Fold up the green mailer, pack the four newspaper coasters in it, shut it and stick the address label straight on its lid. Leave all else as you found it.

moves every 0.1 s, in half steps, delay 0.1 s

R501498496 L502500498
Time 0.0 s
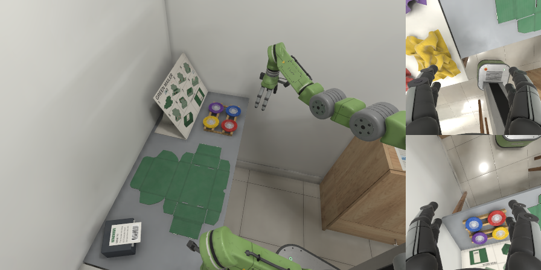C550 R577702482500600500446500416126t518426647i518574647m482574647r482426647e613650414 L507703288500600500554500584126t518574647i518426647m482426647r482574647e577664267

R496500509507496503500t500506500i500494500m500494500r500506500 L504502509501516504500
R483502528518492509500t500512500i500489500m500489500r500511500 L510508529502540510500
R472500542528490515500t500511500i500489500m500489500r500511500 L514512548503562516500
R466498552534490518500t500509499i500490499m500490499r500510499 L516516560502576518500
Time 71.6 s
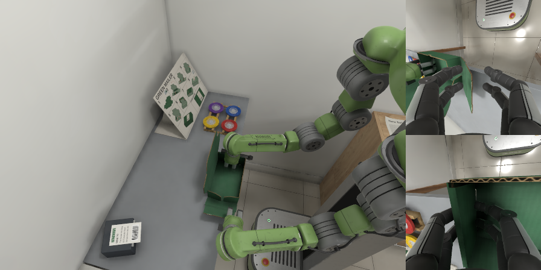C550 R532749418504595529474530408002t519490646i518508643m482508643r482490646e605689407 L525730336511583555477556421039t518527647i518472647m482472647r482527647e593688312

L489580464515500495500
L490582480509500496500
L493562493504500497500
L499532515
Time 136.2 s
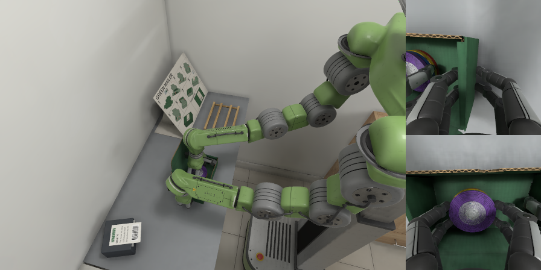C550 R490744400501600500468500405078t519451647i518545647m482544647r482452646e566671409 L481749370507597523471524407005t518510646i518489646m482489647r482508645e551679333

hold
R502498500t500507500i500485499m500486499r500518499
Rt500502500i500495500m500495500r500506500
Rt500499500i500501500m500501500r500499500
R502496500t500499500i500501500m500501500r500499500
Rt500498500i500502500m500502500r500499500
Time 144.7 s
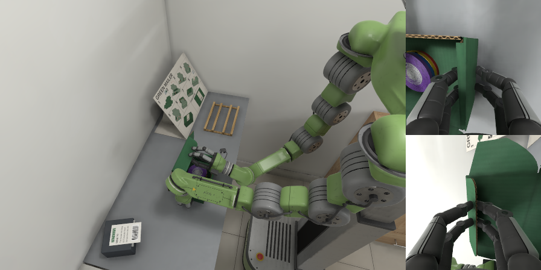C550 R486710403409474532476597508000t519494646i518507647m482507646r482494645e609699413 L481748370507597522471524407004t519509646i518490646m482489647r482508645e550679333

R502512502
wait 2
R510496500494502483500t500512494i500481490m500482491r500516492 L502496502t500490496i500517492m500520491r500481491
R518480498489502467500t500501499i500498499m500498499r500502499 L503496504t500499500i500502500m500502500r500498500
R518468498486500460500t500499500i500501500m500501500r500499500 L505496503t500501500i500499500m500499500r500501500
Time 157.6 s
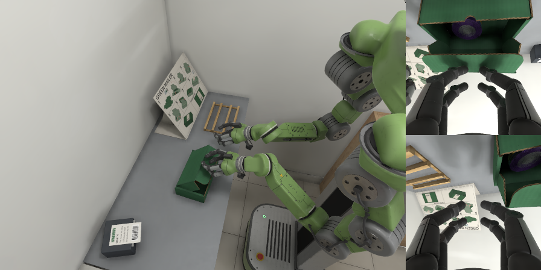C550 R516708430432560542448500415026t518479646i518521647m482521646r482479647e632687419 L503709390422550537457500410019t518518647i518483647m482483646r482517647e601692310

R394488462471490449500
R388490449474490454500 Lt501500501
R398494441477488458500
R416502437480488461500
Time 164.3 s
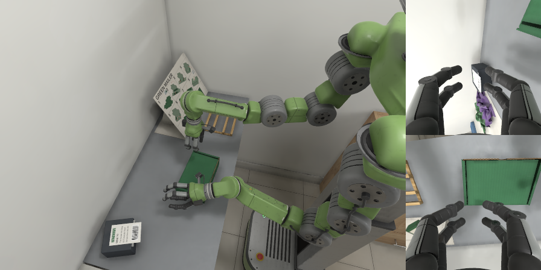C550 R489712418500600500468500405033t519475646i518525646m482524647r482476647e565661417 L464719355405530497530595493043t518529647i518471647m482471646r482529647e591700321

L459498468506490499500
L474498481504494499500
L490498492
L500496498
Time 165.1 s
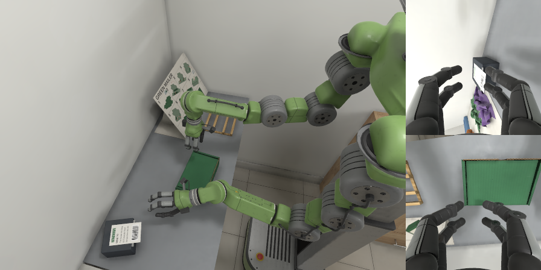C550 R489711418500600500468500405033t519475646i518525646m482524647r482476647e565661417 L452718345405531490531595503043t518529647i518471647m482471646r482529647e583699324

R502498500 B500522500
B501534500
B501538500
B501533500
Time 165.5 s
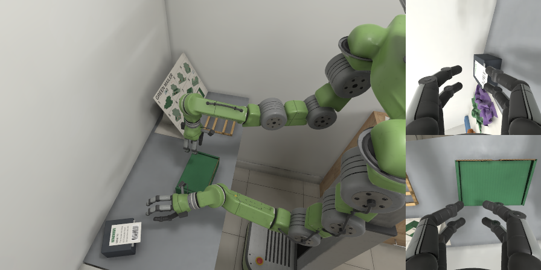C550 R487711411500600499468499405033t519475646i518525646m482524647r482476647e563661409 L450718339405531489531595503043t518529647i518471647m482471646r482529647e581699316

B500521500
hold
hold
hold
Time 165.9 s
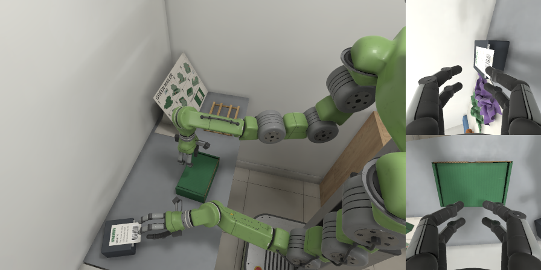C550 R483711398500600501468501405033t519475646i518525646m482524647r482476647e560661399 L446719326406531490531595504043t518529647i518471647m482471646r482529647e578699306

hold
hold
hold
hold
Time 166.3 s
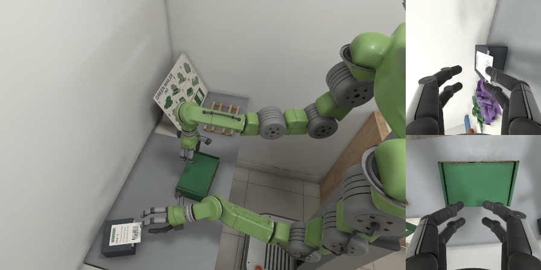C550 R484711402500600500468500405033t519475646i518525646m482524647r482476647e560661400 L447718330405531490531595503043t518529647i518471647m482471646r482529647e578699307

hold
hold
hold
R515498542 L500524502t500495500i500505500m500504500r500495500
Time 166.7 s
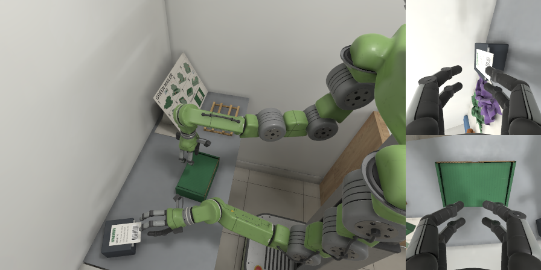C550 R484711400500600500468500405033t519475646i518525646m482524647r482476647e560661400 L447719328405531490531595503043t518529647i518471647m482471646r482529647e578699307

R524498577 L498550498
R525500583 L493552497t500495500i500506500m500504500r500495500
R522500569 L492544500500502500500t500495500i500506500m500504500r500495500
R514498540 L490534500t500495500i500506500m500504500r500495500
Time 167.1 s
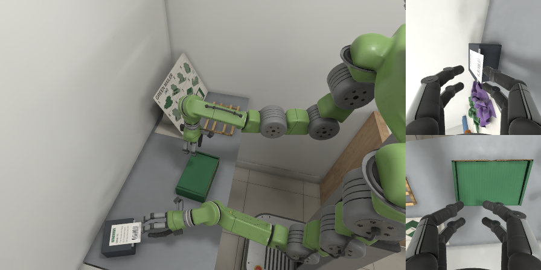C550 R487711411500600500468500405033t519475646i518525646m482524647r482476647e563662405 L446726328406531490531595503034t518525647i518475647m482474646r482525647e577700307

R507498513 L485522497t500495500i500506500m500504500r500495500
L476512495t500495500i500506500m500504500r500495500
L471506496t500495500i500506500m500504500r500495500
L471504496t500495500i500506500m500504500r500495500
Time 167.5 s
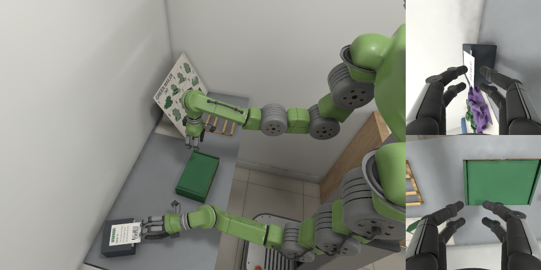C550 R489711418500600500468500405033t519475646i518525646m482524647r482476647e564662407 L442732328405531490531595503020t518518647i518482647m482479646r482519647e573699309

L477502497t500495500i500506500m500504500r500494500
R502498502 L487500498t500495500i500506500m500504500r500494500
Lt500495500i500506500m500504500r500494500
Lt500495500i500506500m500504501r500494500
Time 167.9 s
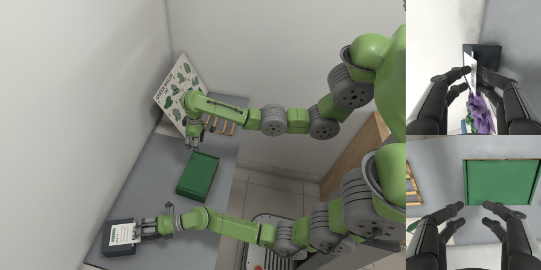C550 R489711418500600500468500405033t519475646i518525646m482524647r482476647e564662407 L436733327405531490531595503007t518512647i518489647m482483646r482513647e568698310

Lt500495500i500505500m500504501r500494500
Lt500495500m500505500r500494500
Li500502499m500506500
Lt500499499m500506499
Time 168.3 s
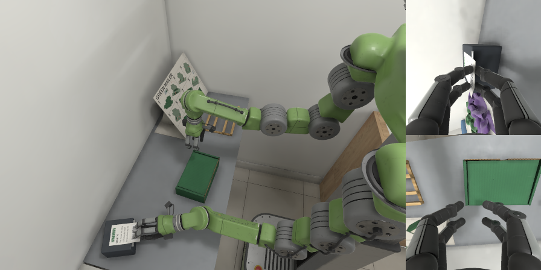C550 R489711418500600500468500405033t519475646i518525646m482524647r482476647e564662407 L437733328405531490531595503000t518507647i518492648m482488647r482506647e568698310

L500498500t500498499i500504498m500502499r500498499
Lt501495498i500509497m500504498r500493497
L500496500
L502490500i500508497
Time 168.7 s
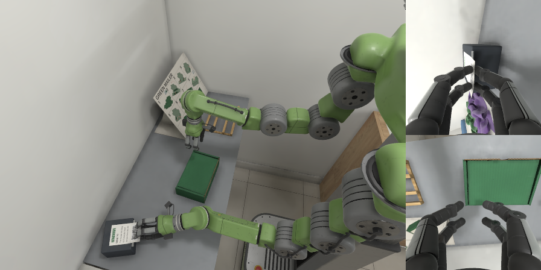C550 R489711418500600500468500405033t519475646i518525646m482524647r482476647e564662407 L437733328405531490531595503000t518506647i518492648m482490647r482505647e568698310

L502484502
L506476501t500496498
L508466500r500495498
L515456501m500504498
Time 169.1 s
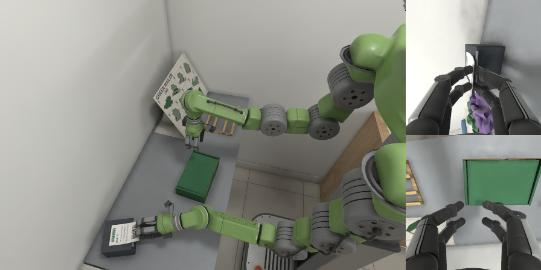C550 R489711418500600500468500405033t519475646i518525646m482524647r482476647e564662407 L436731328405531490531595503000t519506647i518493648m482491647r482504647e569698310

L517446503
L516454501
L512466500
L506480499
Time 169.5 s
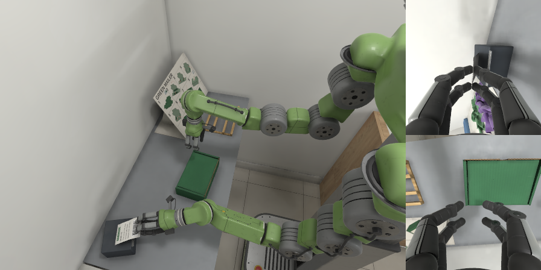C550 R489711418500600500468500405033t519475646i518525646m482524647r482476647e564662407 L439721328405531491531595503000t519506647i518493648m482490647r482504647e572698309

hold
hold
hold
hold
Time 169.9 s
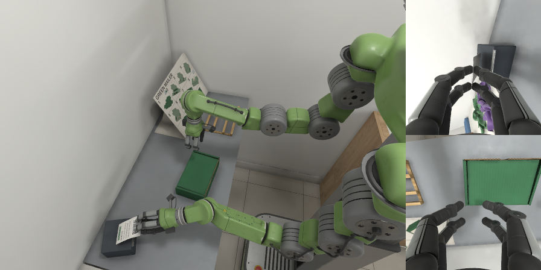C550 R489711418500600500468500405033t519475646i518525646m482524647r482476647e564662407 L440718328405531491531595503000t519506647i518493648m482490647r482504647e573698308

hold
hold
L504496497
hold
hold
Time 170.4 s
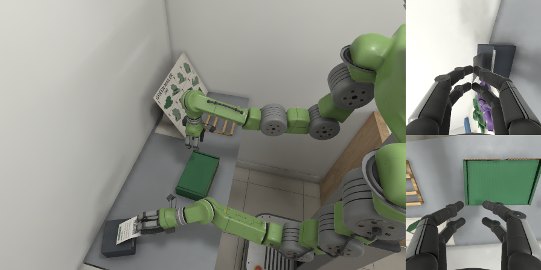C550 R489711418500600500468500405033t519475646i518525646m482524647r482476647e564662407 L440718328405531491531595503000t519506647i518493648m482490647r482504647e573698308

hold
L551498551501510506500
L600500600500518510500
L619500615500522510500
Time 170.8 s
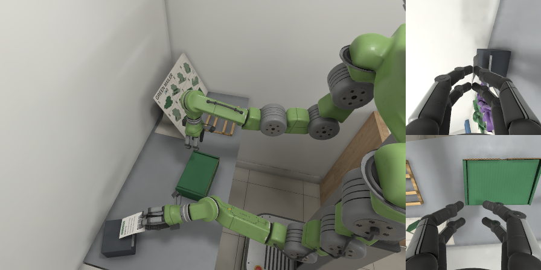C550 R489712418500600500468500405033t519475646i518525646m482524647r482476647e564662407 L447718335404529495529596502000t519506647i518493648m482490647r482504647e576699308

L612498610502522508500
L605500603502522508500
L596502599502520508500
L589502594501520506500
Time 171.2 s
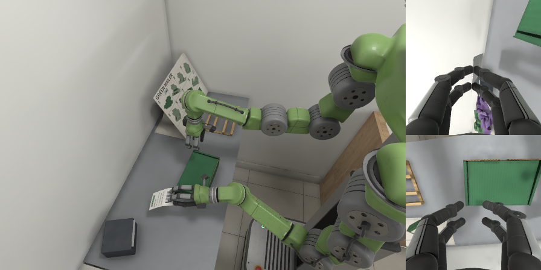C550 R489711419500600500468500405033t519475646i518525646m482524647r482476647e564662407 L471718358403523510523597498000t518506647i518493648m482490647r482504647e588700302

L585500589499518506500
L580500582499516504500
R502498498 L572500575501516504500
R498500492500500502500 L565498566501516504500
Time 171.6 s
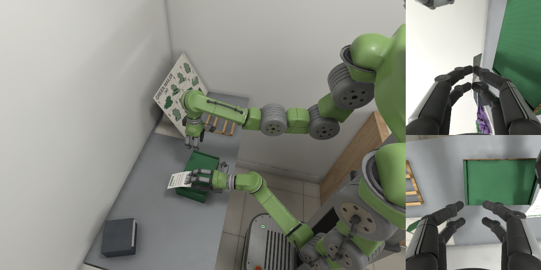C550 R489711418500600500468500405033t519475646i518525646m482524647r482476647e564662407 L488718377404520521519598496000t518506647i518493648m482490647r482504647e590700299

R492504483 L559500559500514502500i501508497m501505499r501497499
R484506471501502504500 L550500553500510502500
R476508460501502506500 L542500547500510502500i501508497m501505498r501497499
R473512457 L534498538500508502500i501508497m501504498r501496498
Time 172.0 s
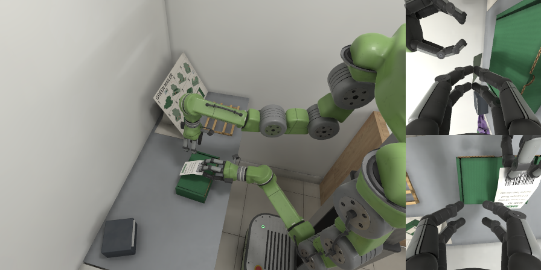C550 R486713414498600500467500406033t519475646i518525646m482524647r482476647e563663405 L499718390406518529517598494000t518506647i518493648m482491647r482504647e588700300

R475510456501500506500 L528500529500506500500
R481506467501502506500 L520500520500504500500
R489504478 L515500511500504500500i501507497m501505498r501496498
L506504507500502498500i501507497m501505498r501496499
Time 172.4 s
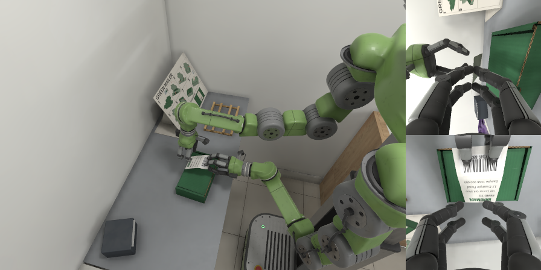C550 R481715407495600501466500406033t519475646i518525646m482524647r482476647e560663402 L504718395407517532516598494000t518506647i518493648m482490647r482504647e587700303

R501500496 L501512504499502496500i501507497m501505498r501496499
L496516501499500496500i501507497m501504498r501496498
L496516501499500496500i501507497m501505498r501496498
L498510500i501507497m501505498r501496498
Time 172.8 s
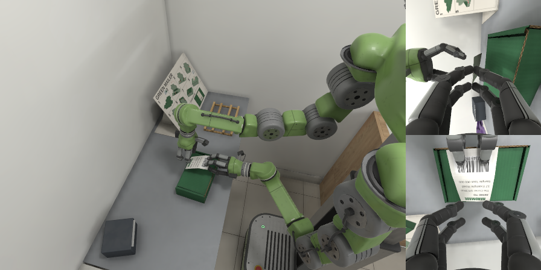C550 R480715405495600501466500406033t519475646i518525646m482524647r482476647e560663401 L504721397408520533519598493000t518506647i518493648m482490647r482504647e587700303

Li501507496m501505498r501497498
Li501507496m501505498r501497498
Li501507497m501505498r501496498
R502500500 Li501507497m501504498r501496498
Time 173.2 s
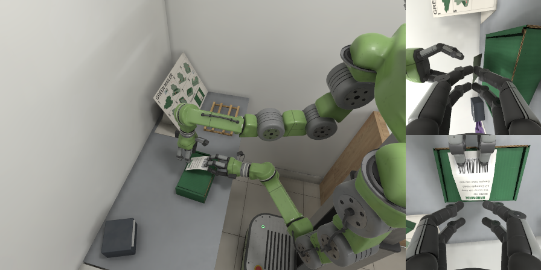C550 R480715405495600501466499406033t519475646i518525646m482524647r482476647e560663401 L504722397408521533519598493000t518506647i518493647m482491646r482504646e587700304

R502512500 L502504498505500497500i501508498m501504499r501496499
R504524497 L504508497511502494500i501508497m501504498r501496498
R504528497 L504510497509502494500i501508497m501504499r501496499
R504528497 L505512497505502495500i501507497m501504499r501496499
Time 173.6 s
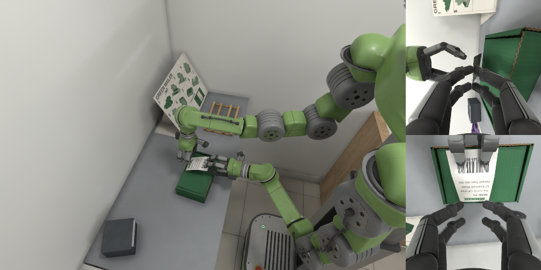C550 R480719405495600501466500406033t519475646i518525646m482524647r482476647e560664401 L504723396409522535522597498000t518506647i518493648m482491646r482504646e587700303

R504528499 L507516496503502493500i501507497m501504499r501496499
R506528499 L507520496498502492500i501507497m501505498r501496498
R504528499 L505520497496502491500i501507497m501505498r501496498
R502528500 L506516499496500489500i501507497m501505498r501496499
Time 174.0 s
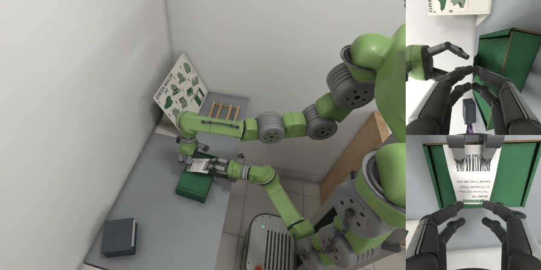C550 R481725405495600501466500406033t519475646i518525646m482524647r482476647e561667401 L505727396411526536527596498000t518506647i518493648m482491647r482504647e587700302

R502528500 L504508499496500491500i501507497m501504498r501496499
R502528498 L502502500496500491500i501507497m501504498r501496498
R502530500 L500500498496500491500i501507497m501505498r501496498
R502528500 L498498500498502492500i501507497m501505498r501497498
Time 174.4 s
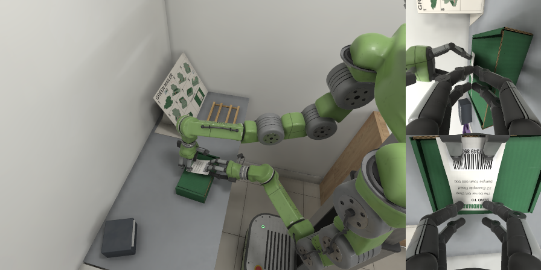C550 R481732405495600501466500406033t519475646i518525646m482524647r482476647e561669401 L505729396413534535534594495000t518506647i518493648m482490647r482504647e587700302

R504526499 L498500500499502494500i501507497m501505498r501496498
R504530499i500500501 Li501507497m501505498r501496498
Rt499501500i500498500m500496499r500504499 Li501507497m501504498r501496498
Li501507496m501504498r501496498
